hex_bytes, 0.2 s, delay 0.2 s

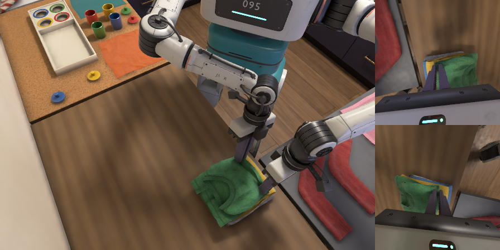R 163 728 322, -8 96 -25, 84 21 50, 8. L 225 726 221, -18 98 -11, -83 -21 -51, 8. Base. Camera 808, -1 86 52, 100 1 0

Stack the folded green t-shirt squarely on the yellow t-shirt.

7F77F67CC800800800F117FF8077D1800800800F24800800800
